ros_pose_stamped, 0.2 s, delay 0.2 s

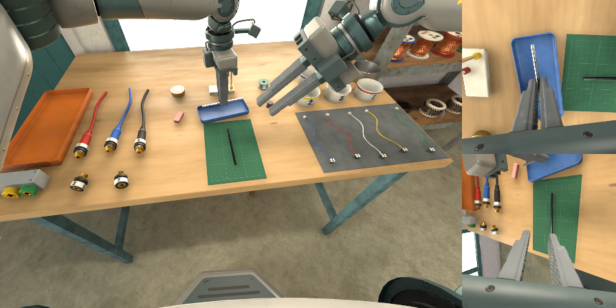R 490 -113 156, 5 65 -76, -8 -76 -65, 30. L 650 -15 50, 1 -1 -100, -97 -25 0, 5. Camera 130 -6 452, 61 -4 -79, -6 -100 0
right_pose: {position: {x: 0.4905, y: -0.1126, z: 0.1565}, orientation: {x: -0.937, y: 0.045, z: -0.009, w: 0.345}}
right_gripper: {position: 0.0298}
left_pose: {position: {x: 0.6504, y: -0.0148, z: 0.0499}, orientation: {x: 0.791, y: -0.612, z: 0.006, w: 0.002}}
left_gripper: {position: 0.0051}

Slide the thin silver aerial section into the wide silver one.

right_pose: {position: {x: 0.4906, y: -0.1116, z: 0.1565}, orientation: {x: -0.938, y: 0.045, z: -0.009, w: 0.345}}
left_pose: {position: {x: 0.6504, y: -0.0147, z: 0.0310}, orientation: {x: 0.794, y: -0.608, z: 0.005, w: 0.002}}
left_gripper: {position: 0.0002}
